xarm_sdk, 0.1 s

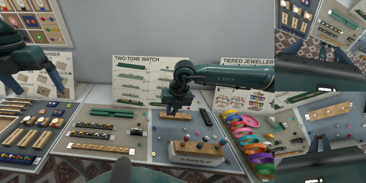R 400 -195 113, -1 0 -100, -20 -98 0, 15. L 403 259 290, 1 0 -100, 0 -100 0, 110. Base. Camera 114 -10 493, 76 -9 -64, -11 -99 0
right.set_servo_cartesian([400.1, -195.2, 112.6, 179.8, 0.4, -11.7])
right.set_gripper_position(118)
left.set_servo_cartesian([402.7, 259.1, 289.7, -179.8, -0.5, 0.0])
left.set_gripper_position(850)
base.move(0.0, 0.0, 0.0)

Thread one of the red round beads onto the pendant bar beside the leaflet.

right.set_servo_cartesian([439.2, -196.6, 120.5, 179.8, 0.2, -11.7])
right.set_gripper_position(85)
left.set_servo_cartesian([402.9, 259.2, 289.3, -179.8, -0.4, 0.1])
base.move(-0.2, 0.1, 0.0)
